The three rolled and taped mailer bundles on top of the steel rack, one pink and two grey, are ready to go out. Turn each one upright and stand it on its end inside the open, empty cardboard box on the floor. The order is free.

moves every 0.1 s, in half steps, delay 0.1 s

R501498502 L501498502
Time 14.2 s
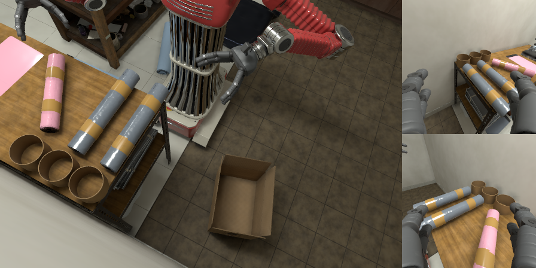C567 R383696429542538418412496453126t518426647i518574647m482574647r482426647e399734514 L525687376417533454449491586126t518574647i518426647m482426647r482574647e642701433

R501496502 L501496502
hold
Re494506496 Le500504496
R500496500e490510494 Le500508491
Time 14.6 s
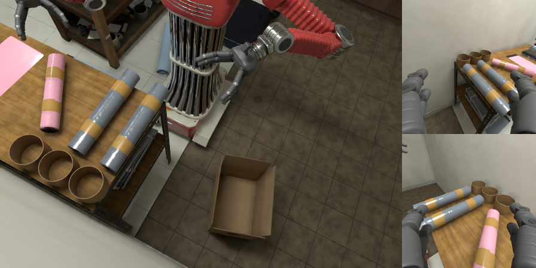C567 R383696429542538418412496453126t518426647i518574647m482574647r482426647e399734514 L525687376417533454449491586126t518574647i518426647m482426647r482574647e642701433

Re486512491 L500496500e501508488
Re486512491 Le500508487
Re484516490 Le500510487
Re483518489 L501496502e502510486
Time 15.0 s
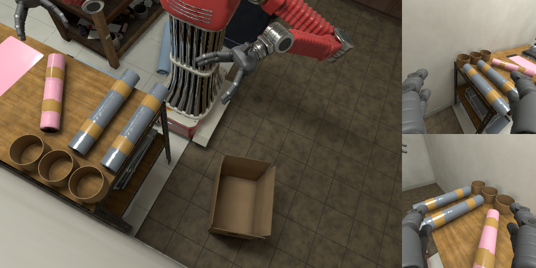C567 R383696429542538418412496453126t518426647i518574647m482574647r482426647e397736512 L525687376417533455449491586126t518574647i518426647m482426647r482574647e642703431

Re479518486 Le501512484
Re479518486 Le500512482
R501494502e479518486 Le498512483
Re479518486 Le499512485
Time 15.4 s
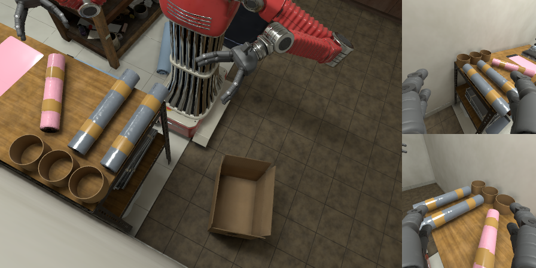C567 R383696429542538418412496453126t518426647i518574647m482574647r482426647e393740510 L525687376417533454449491586126t518574647i518426647m482426647r482574647e642705427

Re477516487 Le499510485
Re477518487 Le499510485
Re478518484 Le499512485
R501498502e478518484 Le497512486
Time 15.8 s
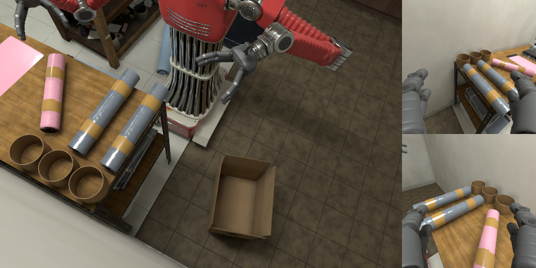C567 R383696429542538418412496453126t518426647i518574647m482574647r482426647e388743507 L525687376417533455449491586126t518574647i518426647m482426647r482574647e642707424

Re479516486 Le498512487
Re479514486 Le498512487
Re479514486 Le496512488
Re481514485 Le497512490
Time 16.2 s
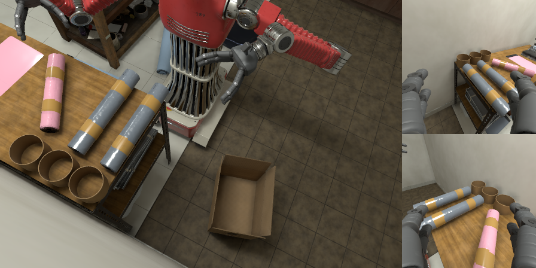C567 R383696429542538418412496453126t518426647i518574647m482574647r482426647e383747503 L525687376417533455449491586126t518574647i518426647m482426647r482574647e641709421

R500498500e485512488 L500498500e498510492
Re489508492 Le497508495
R501500502e490508494 L501500502e498508496
Re493508495 Le499506498
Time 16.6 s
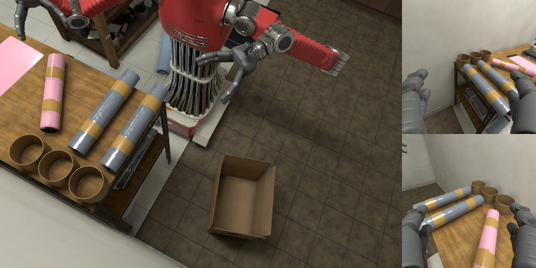C567 R383696429542538418412496453126t518426647i518574647m482574647r482426647e380749501 L525686376417533454449491586126t518574647i518426647m482426647r482574647e641711419

hold
hold
hold
hold
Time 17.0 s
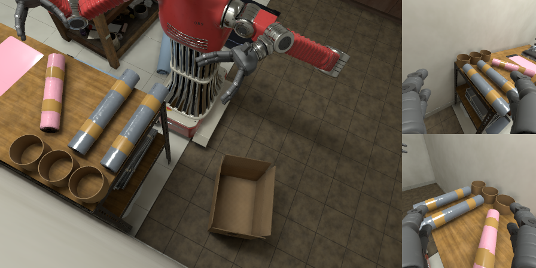C567 R383696429542538418412496453126t518426647i518574647m482574647r482426647e378749500 L525687376417533454449491586126t518574647i518426647m482426647r482574647e641711419

hold
hold
R513494498499498503500t500501500i500499500m500499500r500501500e493494513
R527490495499494507500t500505500i500495500m500495500r500505500e486484525
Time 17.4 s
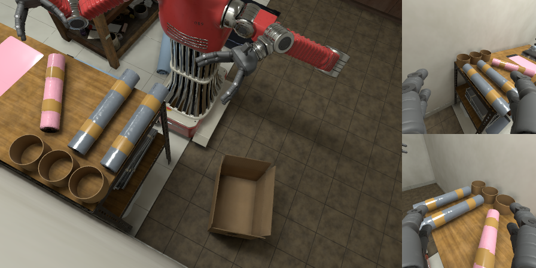C567 R383696429542538418412496453126t518426647i518574647m482574647r482426647e379749500 L525687376417533455449491586126t518574647i518426647m482426647r482574647e641712419

R549484491500488513500e481470528
R568482483501482520500t500504500i500496500m500496500r500504500e483464506
R575488475500478522500t500503500i500496500m500496500r500504500
R576492472499476525500t500503500i500496500m500496500r500504500
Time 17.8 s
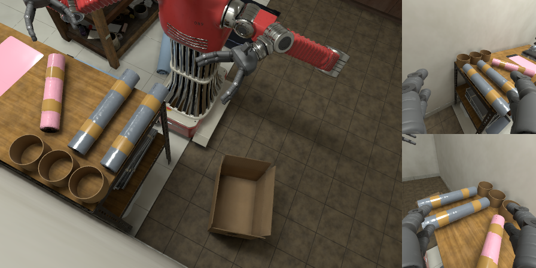C567 R395693426545543422418486444120t518432647i518568647m482568647r482432647e375744504 L525687376417533454449491586126t518574647i518426647m482426647r482574647e641712419

R571498472500474527500t500503500
R565500473500476527500t500499500e500468464
R561504471500474527500t500508502i500486502m500486502r500514502e497464472
R559506470500474527500t500500499i500500499m500500499r500500499e501468466
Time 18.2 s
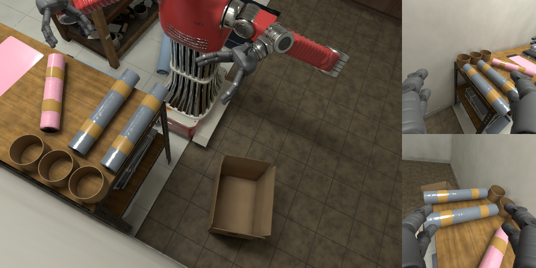C567 R410694419549553431434471430114t518434647i518564647m482564647r482436647e375737495 L525687376417533454449491586126t518574647i518426647m482426647r482574647e641712419

R552510471499476525500t500503500i500496500m500496500r500504500
R551512472499476528500t500498499i500506499m500506499r500494499e508474462
R549512473499474528500e503468471
R548512471499474528500e508470467
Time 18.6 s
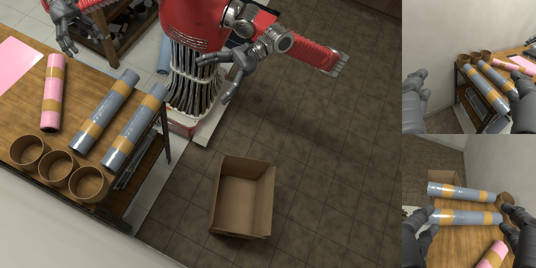C567 R421697413549564441455460420108t518437647i518561647m482561647r482439647e376731487 L525687376417533454449491586126t518574647i518426647m482426647r482574647e641712419

R545516470499474525500e515478459
R545516470499474528500e514474461
R544518471499474528500e510470468
R542518472499476528500e512472467
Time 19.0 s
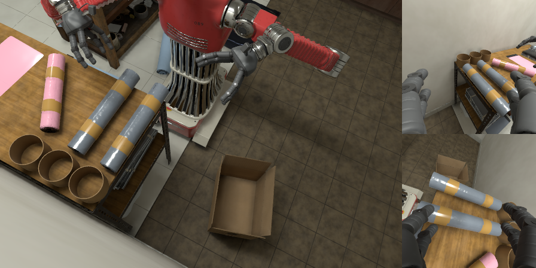C567 R430701407546573450481453414111t518437647i518563647m482563647r482437647e378725479 L525687376417533454449491586126t518574647i518426647m482426647r482574647e641712419

R540520473498476526500e512472471
R539522471499474528500e513468473
R537522472499474528500e518472466
R535522473498476526500e525482460
